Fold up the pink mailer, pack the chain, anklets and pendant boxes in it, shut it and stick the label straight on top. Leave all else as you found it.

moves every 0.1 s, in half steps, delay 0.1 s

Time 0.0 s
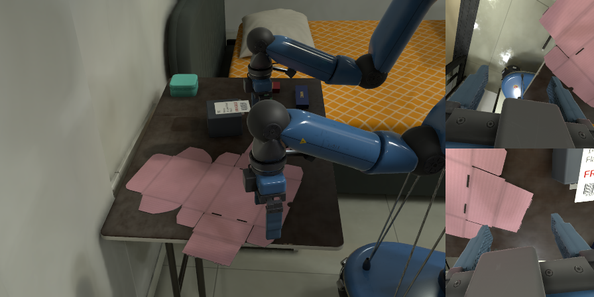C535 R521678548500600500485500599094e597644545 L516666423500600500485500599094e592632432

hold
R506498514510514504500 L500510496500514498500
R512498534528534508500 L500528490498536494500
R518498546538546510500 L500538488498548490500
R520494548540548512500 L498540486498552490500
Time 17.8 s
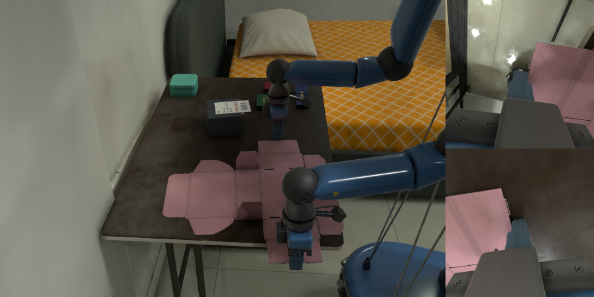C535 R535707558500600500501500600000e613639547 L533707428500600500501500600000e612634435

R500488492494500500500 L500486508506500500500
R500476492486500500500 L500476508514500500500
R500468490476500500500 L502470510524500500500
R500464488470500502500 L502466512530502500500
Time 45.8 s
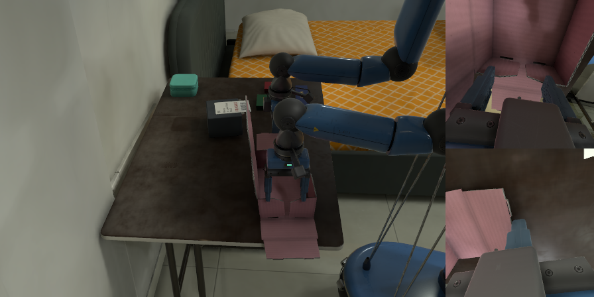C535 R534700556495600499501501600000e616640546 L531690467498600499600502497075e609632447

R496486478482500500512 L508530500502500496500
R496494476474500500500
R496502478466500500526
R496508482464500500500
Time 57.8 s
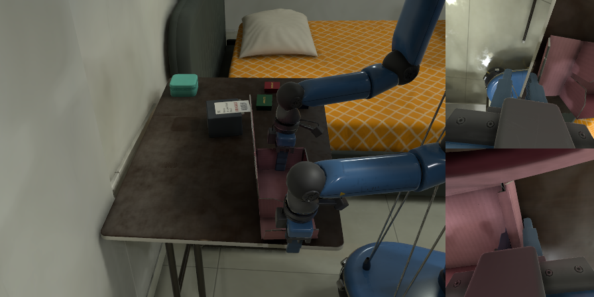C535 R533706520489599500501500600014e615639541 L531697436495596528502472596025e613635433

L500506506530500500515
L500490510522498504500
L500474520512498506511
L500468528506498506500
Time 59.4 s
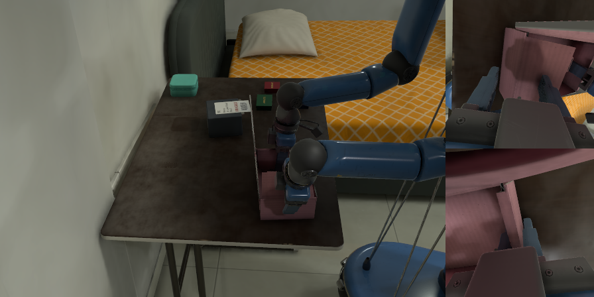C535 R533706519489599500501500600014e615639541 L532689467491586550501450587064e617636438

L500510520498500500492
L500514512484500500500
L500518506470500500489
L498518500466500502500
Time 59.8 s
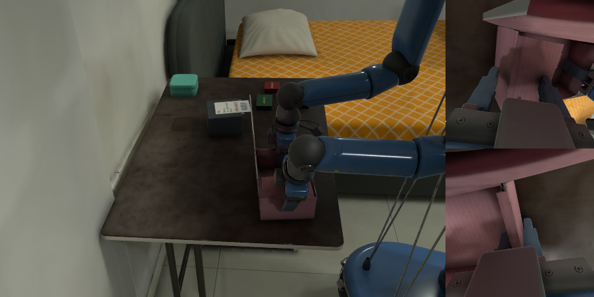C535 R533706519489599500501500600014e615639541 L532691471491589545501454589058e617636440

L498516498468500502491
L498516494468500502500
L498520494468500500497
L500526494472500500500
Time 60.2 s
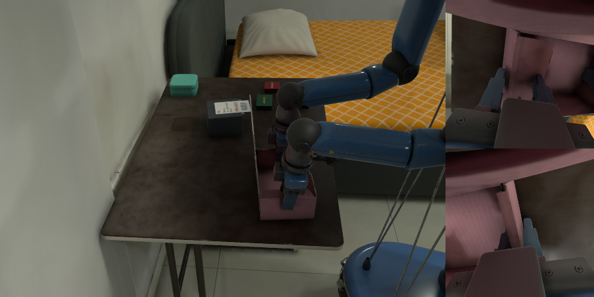C535 R533706519489599500501500600014e615639541 L532695471490597522502478598044e617636443

L500530496476500500500
L500534498480500500500
L500532500486500500500
L500522498492500500500
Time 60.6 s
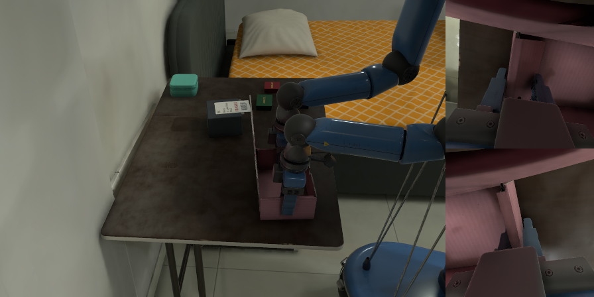C535 R533706519489599500501500600014e615639541 L532701470490599503502497600042e615635447

L500508498
hold
hold
L500500494500500500460
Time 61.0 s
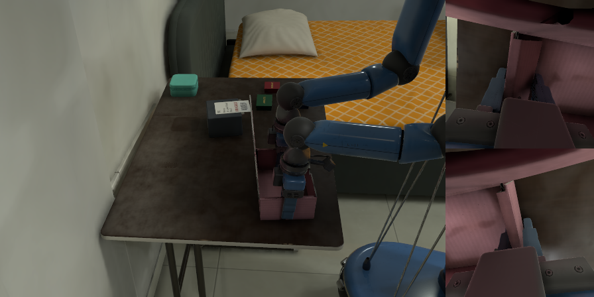C535 R533706519489599500501500600014e615639541 L532703470490599500502500600042e614635447

L500502488500500500460
L498502486500500500460
L498500486500500500467
L500502490
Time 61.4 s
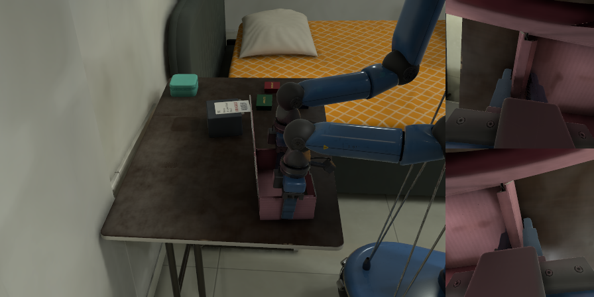C535 R533706519490599500501500600014e615639541 L532703468490599502501499600021e614635447

hold
hold
hold
hold
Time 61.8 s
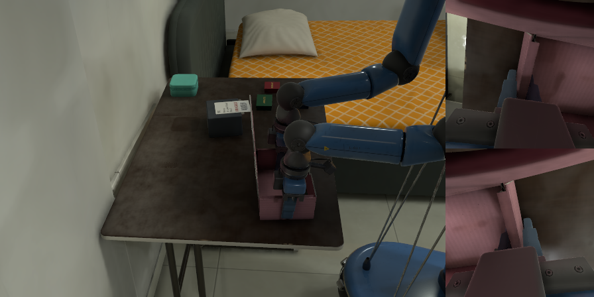C535 R533706519490599500501500600014e615639541 L532703467490599501501499600013e615635446

L500504500498502500508
L500506498
L500508498
L500512498
L500516500
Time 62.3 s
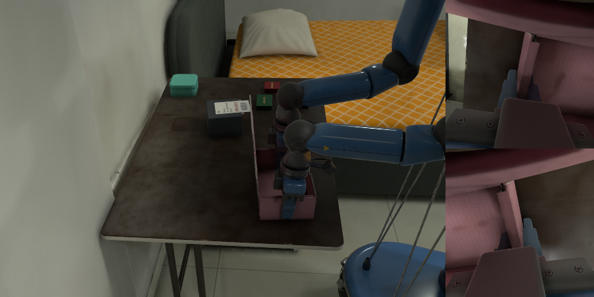C535 R533706519489599500501500600014e615639541 L532703467490599500502500600013e614635446

L500518500
L502516498500500500508
hold
L502510500
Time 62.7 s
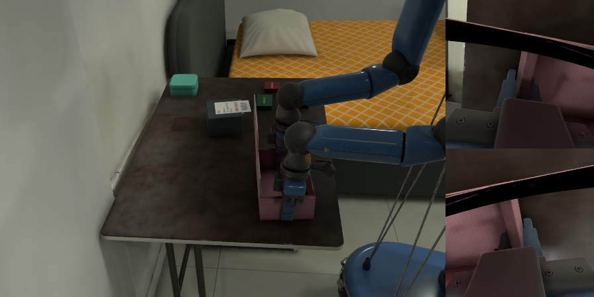C535 R533706519489599500501500600014e615639541 L532705467489599500501500600014e614635446

hold
hold
R500500496500502500513 L502504502500502498513
R500488496500502500516 L500494506500502498516
R498450498 L498454506500500500500
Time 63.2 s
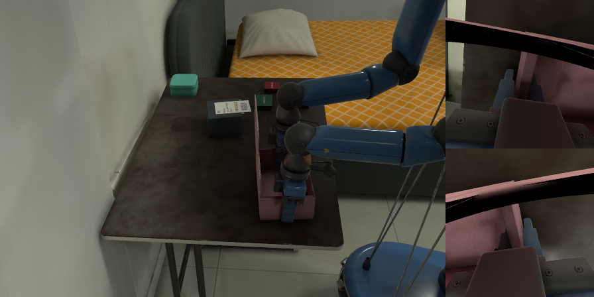C535 R533706519489599500502500600014e616640541 L532706467490599500502500600027e615635446

R500410500 L500418502
R504396510500496500500 L502404498
R510404528500488498500 L506408490502500500504
R518440568502472498500 L514428458508500504500
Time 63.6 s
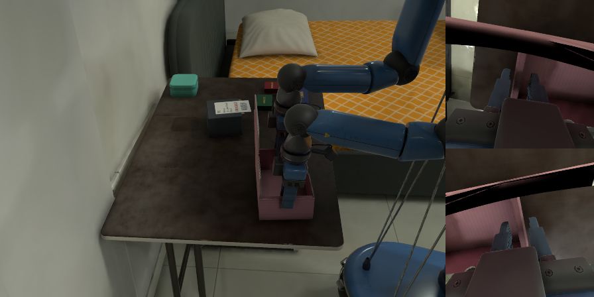C535 R533689520489599500501500600030e616640541 L532691467489599500502500600030e615635446

R528478604504458496500 L522452424514498508500
R536496622504452496500 L530466408518498510500
R536498624502450496500 L530476410518500510500
R538498624504448496500 L524484428514500508500
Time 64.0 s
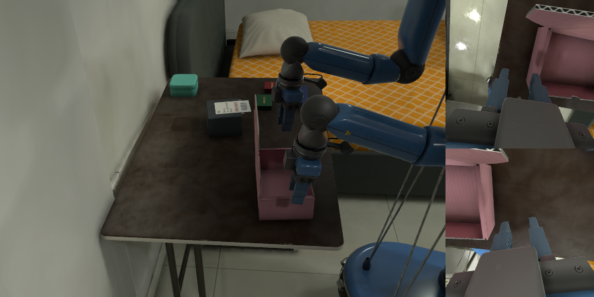C535 R538681540491600499473499596030e622640544 L536678453484598510502490600034e624638440

R536500626504448498500 L516490450508500504500
R534504626504448498500 L508496476504500502500
R534508628504448496537
R536510628506450496500 L500500500
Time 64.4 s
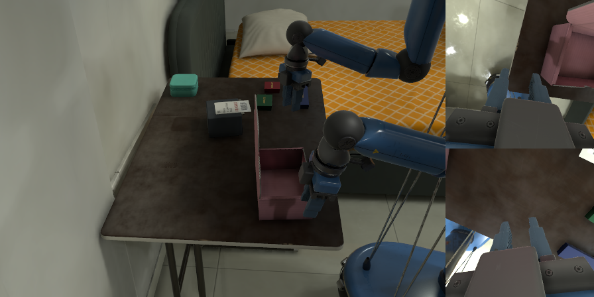C535 R546681567494600497438498579030e625640546 L540676442480596518502482598034e629639437

R536512626506450496500
R536514624504450496500
R536514624504450496500
R536516624504450496500
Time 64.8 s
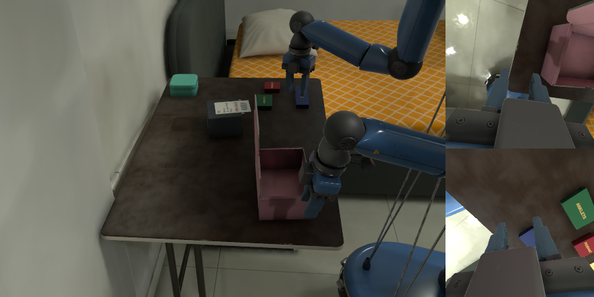C535 R554684594497600498413499550048e620640551 L540676442479596518502483598034e629639437

R534514618504452498500
R528510596504462498500
R520508568504472498500
R510504536
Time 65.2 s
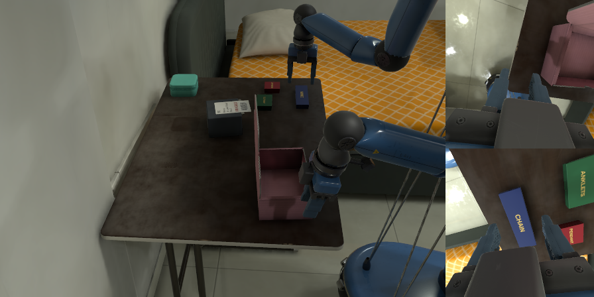C535 R561687618499600499402500518067e615638560 L540676442480596517502483598034e629639437

R504500510502496500500
hold
hold
hold
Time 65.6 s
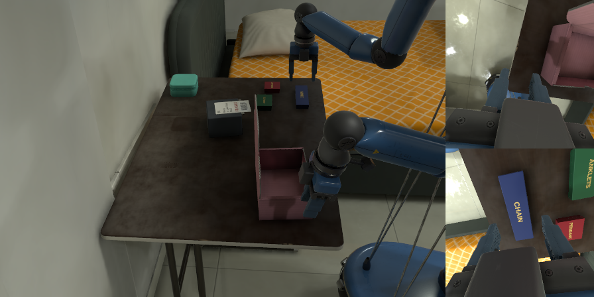C535 R563687623500600500401500511067e614638562 L540676442480596517502483598034e629639437

hold
R502500502
R504498502
hold
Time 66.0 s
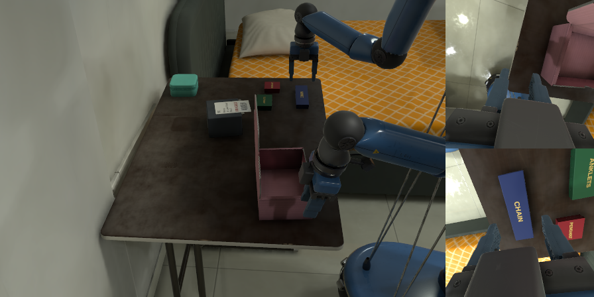C535 R563687623500600500401500511067e614638562 L540676442480596517502483598034e629639437

hold
hold
R500536504
R502570506500498500500
R504568504
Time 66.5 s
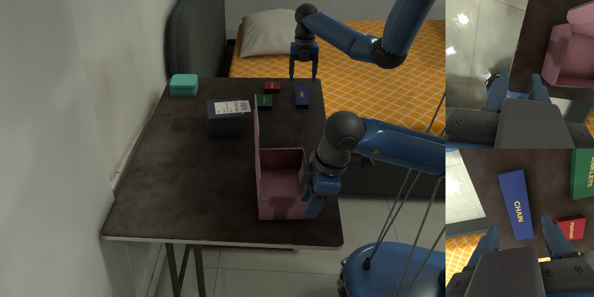C535 R563690624500600500401500511067e614638562 L540676442480596517502483598034e629639437

R502552504500500500496
R500542502
R500534500
R500518500
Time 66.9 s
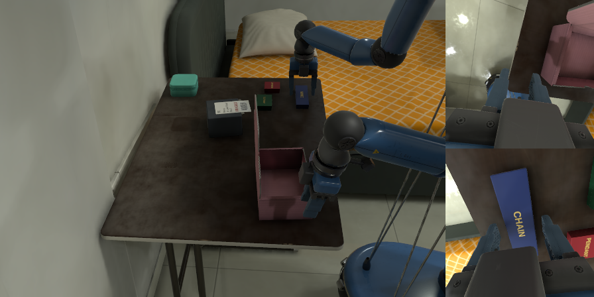C535 R563703624500600500401500511067e614637563 L540676442480596517502483598034e629639437

R500504500500500500496
hold
R500500500500500500496
hold
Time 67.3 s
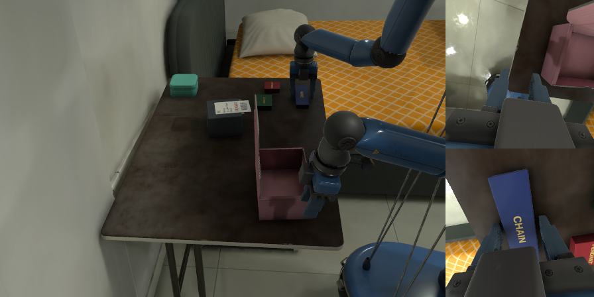C535 R563706624500600500401500511059e614637563 L540676442480596517502483598034e629639437

R500498500500500500496
hold
R500500500500500500496
hold
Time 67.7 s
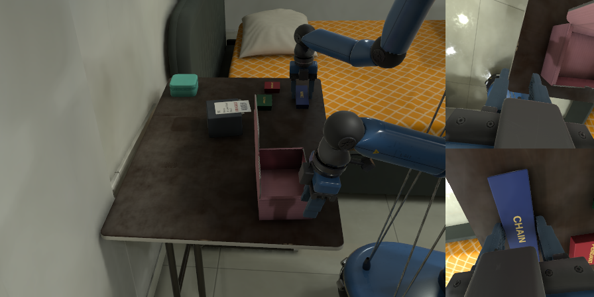C535 R563706624500600500401500511051e614637563 L540676442480596517502483598034e629639437

R500500500500500500496
hold
R500498500500500500496
hold
hold
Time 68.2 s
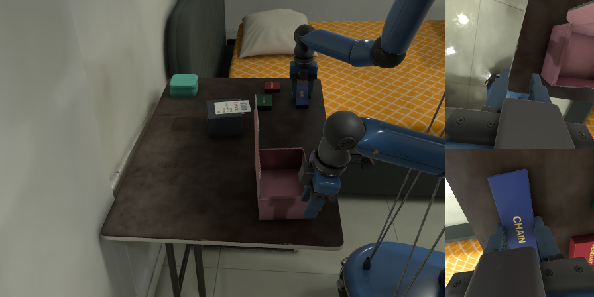C535 R563706624500600500401500511044e614637563 L540676442480596517502483598034e629639437

R500448498
R498398494
R496392468500498500500
R492410438
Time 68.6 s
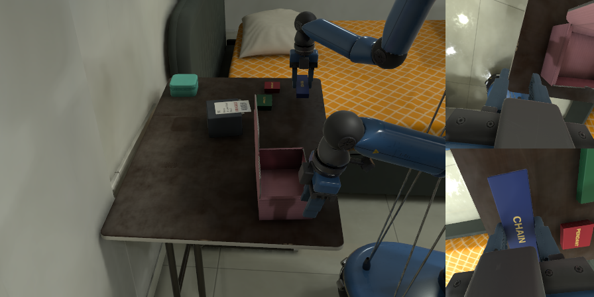C535 R563692623500600500401500511044e614638562 L540676442480596517502483598034e629639437

R484444410
R480476388498498500500
R480492380
R480498380500498500500
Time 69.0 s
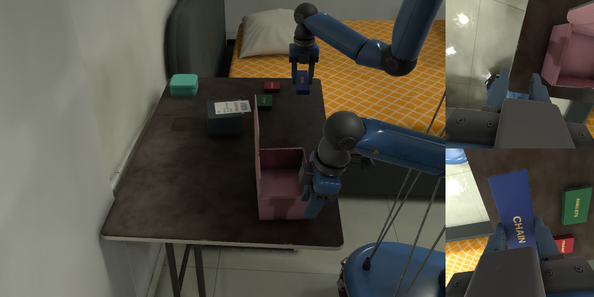C535 R559681602500600501400500509044e619639554 L540676442480596517502483598034e629639437

R480498378
R482498380498498500500
R482498380
R480500380498498500500
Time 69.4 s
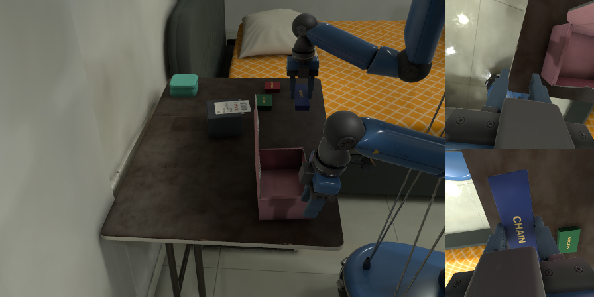C535 R555681576500600501400500508044e626640546 L540676442480596517502483598034e629639437

R480500380498498500500
R480500380498498500500
R480502380498498500500
R480504380498498500500
